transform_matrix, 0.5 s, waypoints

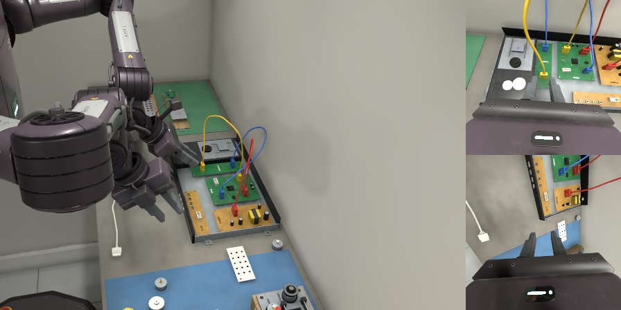R 405 -179 114, 51 2 -86, 86 -11 50, 30. L 505 65 54, 71 0 -71, -1 -100 0, 24. Base. Camera 296 -869 774, 26 76 -59, 96 -27 7
right matrix: 0.087 0.856 0.510 0.405 0.994 -0.112 0.018 -0.179 0.073 0.505 -0.860 0.114; gripper: 0.030
left matrix: 0.707 -0.009 0.707 0.505 -0.009 -1.000 -0.003 0.065 0.707 -0.004 -0.707 0.054; gripper: 0.024
base: 0.000 0.000 0.000

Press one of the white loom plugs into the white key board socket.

right matrix: 0.087 0.855 0.511 0.404 0.994 -0.112 0.018 -0.179 0.073 0.506 -0.860 0.115
left matrix: 0.626 -0.437 0.645 0.458 -0.534 -0.844 -0.053 0.125 0.568 -0.311 -0.762 0.117; gripper: 0.030
